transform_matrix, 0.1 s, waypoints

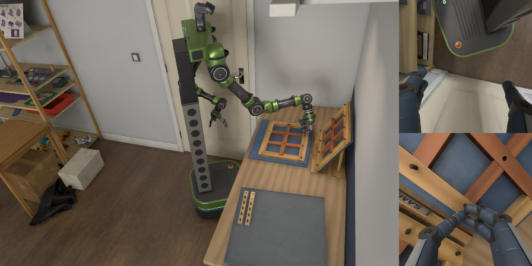R 647 -272 859, -7 7 -99, -27 96 9, 0, tips 0 -7 145, 12 9 147, -12 4 145. L 90 216 684, 7 -3 -100, -92 39 -7, 126, tips 0 75 145, 12 -74 147, -12 -74 147. Base. Camera -142 -1860 2205, 2 80 -60, 98 -13 -13
right matrix: -0.960 -0.272 -0.073 0.647 -0.277 0.958 0.071 -0.272 0.050 0.088 -0.995 0.859; gripper: 0.000; thumb: 0.000 -0.007 0.145; index: 0.012 0.009 0.147; middle: -0.012 0.004 0.145
left matrix: -0.389 -0.919 0.068 0.090 -0.921 0.388 -0.029 0.216 0.000 -0.074 -0.997 0.684; gripper: 0.126; thumb: 0.000 0.075 0.145; index: 0.012 -0.074 0.147; middle: -0.012 -0.074 0.147
base: 0.000 0.000 0.000

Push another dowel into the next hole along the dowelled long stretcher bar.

right matrix: -0.959 -0.272 -0.078 0.647 -0.277 0.958 0.076 -0.272 0.054 0.095 -0.994 0.846; thumb: 0.000 -0.001 0.143; index: 0.012 0.001 0.143
base: 0.000 0.001 0.000
